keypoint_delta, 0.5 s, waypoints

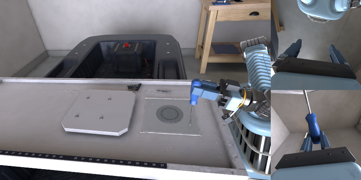R 174 334 456, -95 -18 24, -25 1 -97, 29. L 799 337 517, 0 100 0, 99 0 -13, 94. Camera 1298, -4 59 81, 100 7 0

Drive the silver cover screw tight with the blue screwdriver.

R485506464529502540531501601 L499500500501500500501500500
